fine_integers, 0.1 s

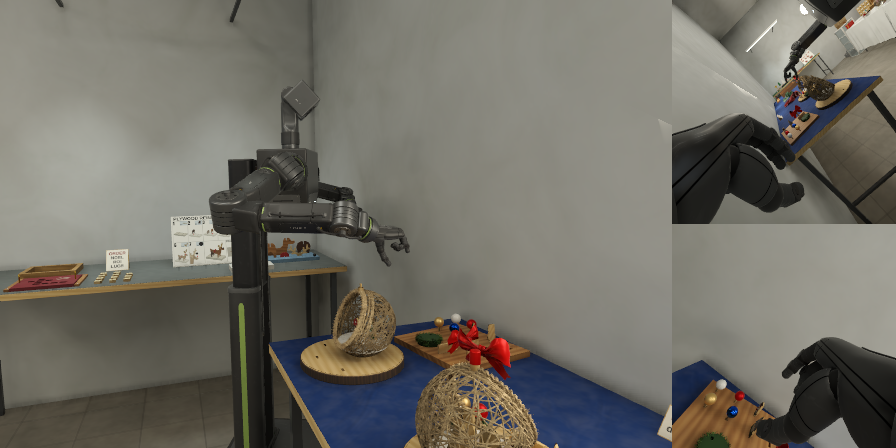R 406 -414 266, 35 33 -88, 77 43 47, 33, tips 13 9 105, 13 72 105, 5 36 63, -9 34 55, -18 33 50. L 241 331 266, 14 -40 -91, -31 85 -42, 22, tips 12 -22 104, 20 -56 106, 5 -57 105, -8 -34 56, -18 -33 50. Base. Camera 372 -1632 473, -10 99 -10, 99 10 -2
40649,-41407,26587,14340,25344,7136,3291,1255,879,10476,1299,7229,10535,493,3632,6254,-858,3393,5548,-1821,3305,4961,24126,33136,26578,-5246,29553,-6506,2195,1224,-2197,10429,1963,-5627,10566,481,-5678,10523,-808,-3380,5557,-1787,-3275,4998,0,0,0

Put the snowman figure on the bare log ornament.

41713,-41391,25447,15999,26002,2515,2152,1256,1453,10467,1301,6089,10519,491,3630,6244,-863,3401,5511,-1781,3312,4882,24136,33142,26585,-5252,29564,-6506,2220,1226,-2183,10435,1961,-5703,10567,479,-5683,10521,-811,-3385,5503,-1770,-3277,5004,-19,-2,0
